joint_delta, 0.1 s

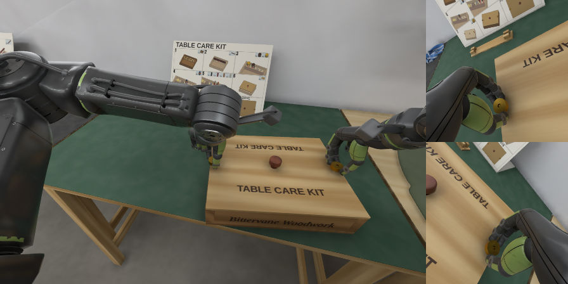R joints 124 58 -115 113 -94 57 -142, 489 -214 87, -1 0 -100, 94 34 -1, 19, tips 14 26 124, 24 61 125, 6 59 125, -9 41 57, -22 41 52. L joints 113 29 -97 119 75 -98 111, 439 94 87, 0 0 -100, -91 -41 0, 20, tips 15 -27 124, 23 -61 125, 6 -61 125, -9 -41 57, -21 -41 52. Torso joints 236. Base. Camera 106 18 417, 76 18 -63, 22 -97 0

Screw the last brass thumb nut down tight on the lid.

R502500500502499502505485t502514497i498490497m500493497r499501499l500500499 L500500500500500500499485t500486496i499508497m500508497r499499499l500500500 B500500500
